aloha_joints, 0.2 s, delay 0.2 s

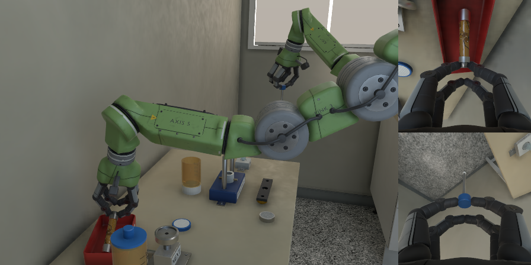R joints 25 -7 76 58 130 135 40, 537 -413 251, 31 -15 -94, 43 90 0, 17, tips 18 -16 131, 18 17 131, -18 5 130, -18 -6 130. L joints 20 35 13 50 45 -101 -138, 678 355 76, 30 -13 -94, 83 52 19, 11, tips 19 12 147, 18 -14 146, -18 -7 145, -18 5 146. Torso joints 824. Base. Camera 119 940 519, 47 -83 -31, -87 -49 0
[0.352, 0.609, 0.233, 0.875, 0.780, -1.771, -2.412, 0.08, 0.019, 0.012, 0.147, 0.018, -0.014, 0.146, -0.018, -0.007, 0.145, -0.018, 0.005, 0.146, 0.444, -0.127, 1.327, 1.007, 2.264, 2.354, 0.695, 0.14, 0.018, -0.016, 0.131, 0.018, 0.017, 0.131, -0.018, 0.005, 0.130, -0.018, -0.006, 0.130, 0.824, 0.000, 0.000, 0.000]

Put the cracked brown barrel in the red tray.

[0.350, 0.678, 0.140, 0.783, 0.718, -1.618, -2.504, 0.00, 0.019, 0.005, 0.144, 0.018, -0.004, 0.142, -0.018, 0.002, 0.142, -0.018, -0.004, 0.142, 0.444, -0.127, 1.327, 1.006, 2.263, 2.354, 0.694, 0.02, 0.019, -0.002, 0.122, 0.019, -0.006, 0.115, -0.018, -0.015, 0.115, -0.018, 0.014, 0.115, 0.824, 0.000, 0.000, 0.000]
